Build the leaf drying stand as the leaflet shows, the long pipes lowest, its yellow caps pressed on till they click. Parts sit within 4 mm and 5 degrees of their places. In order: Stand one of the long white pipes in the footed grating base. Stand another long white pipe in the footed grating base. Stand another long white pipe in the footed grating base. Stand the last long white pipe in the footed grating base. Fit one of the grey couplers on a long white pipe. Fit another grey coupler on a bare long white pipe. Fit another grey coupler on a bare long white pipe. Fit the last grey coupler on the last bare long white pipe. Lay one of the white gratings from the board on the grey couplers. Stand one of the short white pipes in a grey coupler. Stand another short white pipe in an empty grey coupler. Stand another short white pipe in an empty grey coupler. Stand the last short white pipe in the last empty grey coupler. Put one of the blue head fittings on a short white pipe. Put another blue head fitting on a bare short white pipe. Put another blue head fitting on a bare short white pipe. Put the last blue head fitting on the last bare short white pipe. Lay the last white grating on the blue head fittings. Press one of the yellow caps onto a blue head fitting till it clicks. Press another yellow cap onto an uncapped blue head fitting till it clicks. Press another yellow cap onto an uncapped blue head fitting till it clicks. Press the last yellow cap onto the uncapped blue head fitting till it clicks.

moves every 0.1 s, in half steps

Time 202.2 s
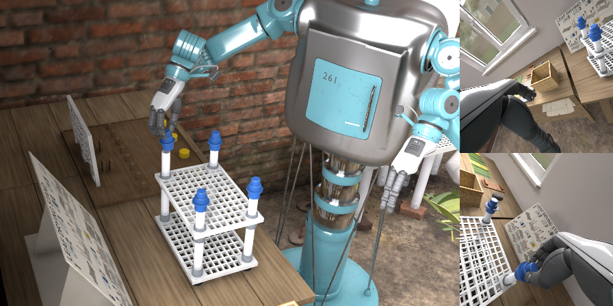C532 R476681564501600501440502420015t515529624i521560625m504559625e492666648 L610681511500600500559500581096t515512623i521394624m504394625e681678537

R500504500t501504499i499497499
hold
Ri500496499
R500500500498500504500
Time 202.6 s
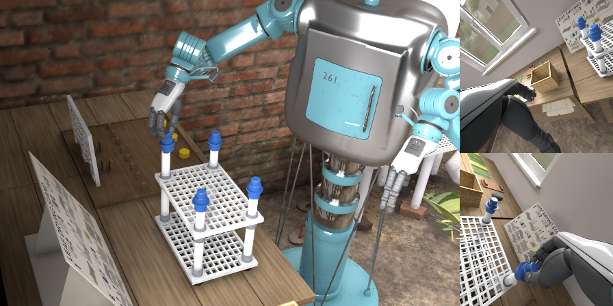C532 R476682564501600500440501420016t515529624i521561625m504559625e492666649 L610681511500600500559500581096t515512623i521394624m504394625e681678537

R502502501500500513500
R504506500502500522500
R503508499502500517500
R502510501
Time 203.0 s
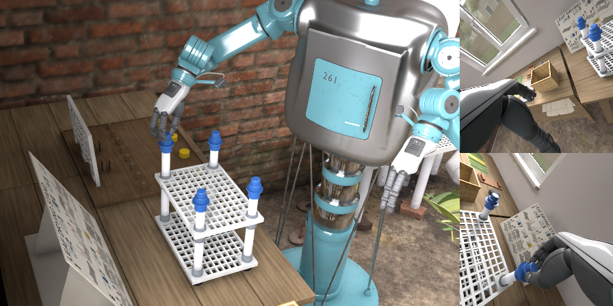C532 R476683564490600501440495420016t515529624i521561625m504559625e492667649 L610681511500600500559500581096t515512623i521394624m504394625e681678537

R500510500
R500510500
R500510500
R500510500
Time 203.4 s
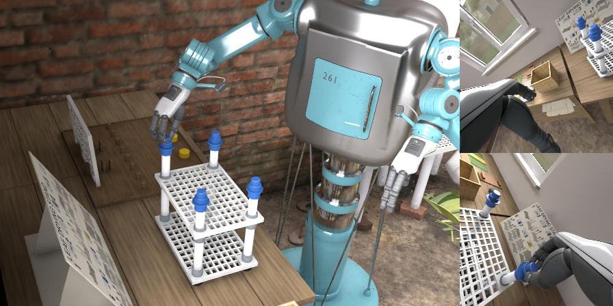C532 R476685564490599501440495420016t515529624i521561625m504559625e493668650 L610681511500600500559500581096t515512623i521394624m504394625e681678537

R500510500
R500510500
R500510500
R500510500
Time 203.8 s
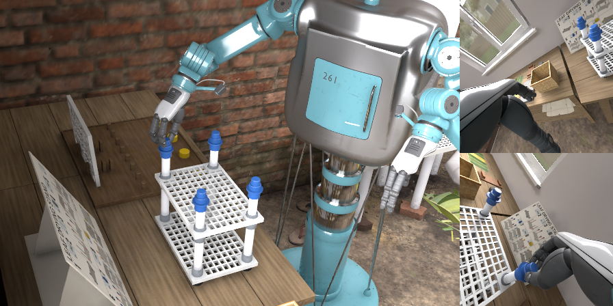C532 R476687564490599501440495420016t515529624i521561625m504559625e493669651 L610681511500600500559500581096t515512623i521394624m504394625e681678537

R500510500
R500510500
hold
hold
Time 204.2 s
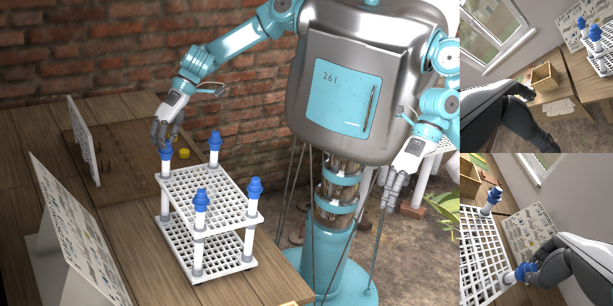C532 R476688564490599501440494420017t515528624i521561625m504559625e494669651 L610681511500600500559500581096t515512623i521394624m504394625e681678537

Rt500504499
R500502500t500501500i500499500
Rt500499500i500501500m500501500
R500500500t500499500i500502500m500502500
R500498500t500498500i500502500m500503500
R500494500t500497500i500503500m500503500
R500484500t500494500i500507500m500507500
R495470504t500491500i500511500m500512500
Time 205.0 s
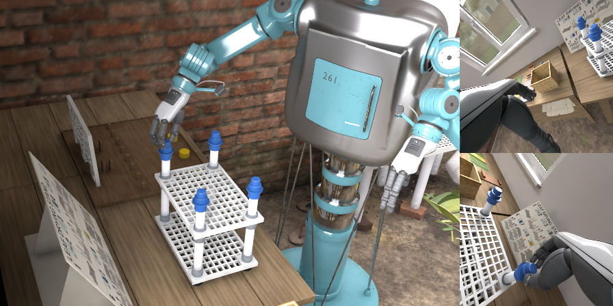C532 R476687564490599501440495420025t515524624i521565625m504564625e493669651 L610681511500600500559500581096t515512623i521394624m504394625e681678537

R479458518501504498500t500494500m500511500
R457452538501508498500t501498500
R433460562500512496500
R412474580501514494500
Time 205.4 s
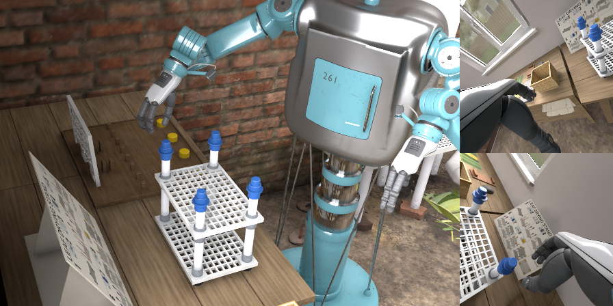C532 R467678572491600502436496423040t515519624i521574625m504574625e490664655 L610681511500600500559500581096t515512623i521394624m504394625e681678537

R403490589501518494500
R400502590501520494500
R401512588501520494500
R401520588501520494500
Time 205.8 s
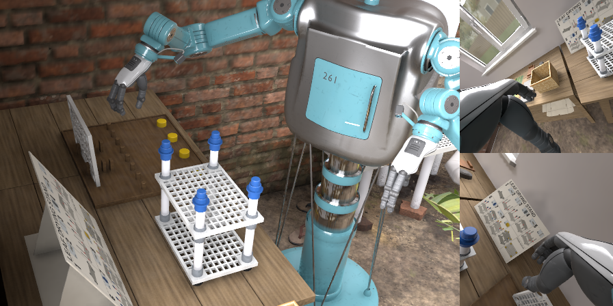C532 R447678591497600503426500432040t515519624i521574625m504574625e489658670 L610681511500600500559500581096t515512623i521394624m504394625e681678537

R404530587502520492500
R405536585502520492500
R406542584503520495500
R406546584502520496500
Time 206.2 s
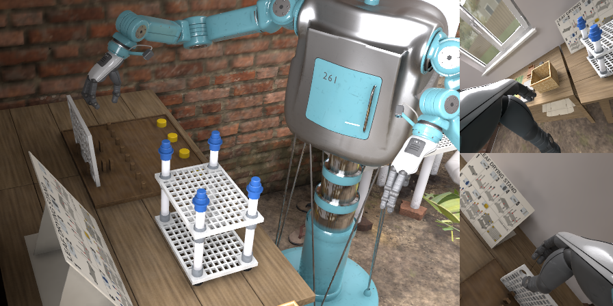C532 R427685610504600504417505444040t515519624i521574625m504574625e489655676 L610681511500600500559500581096t515512623i521394624m504394625e681678537

R410552581502520496500
R412558576502518496500
R425564564502514496500
R441564552501510498500
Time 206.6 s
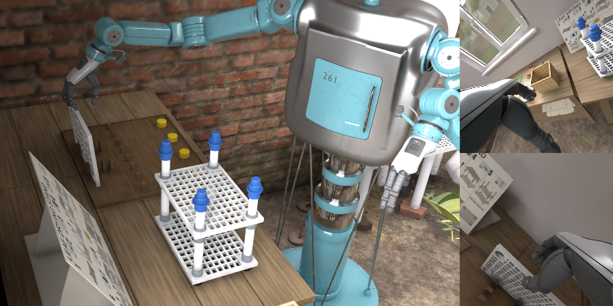C532 R409697626508600504411509455040t515519624i521574625m504574625e488655673 L610681511500600500559500581096t515512623i521394624m504394625e681678537

R464552530
R484536514502502501500
R495520502
hold
